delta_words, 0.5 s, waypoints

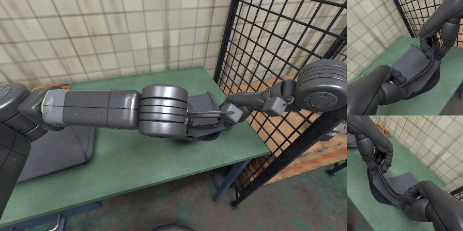R 166 346 290, -13 99 -5, -56 -3 82, 0, tips 16 52 122, 22 66 126, 4 66 125, -13 61 121, -28 62 109. L 39 347 261, 14 99 1, -10 3 -99, 0, tips 16 -52 123, 21 -68 126, 3 -65 125, -12 -56 121, -27 -61 110. Base. Head -9 43. Camera 1352, 1 73 69, 100 -1 0

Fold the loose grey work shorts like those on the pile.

R right 1 up 36 near 12 tipnear 1 open 1t504528482i498476491m500490496r500500500l501500500 L right 4 up 35 near 13 tipnear 1 close 1t504468481i499525492m501512496r500500500l500500500 B500500500 E501500
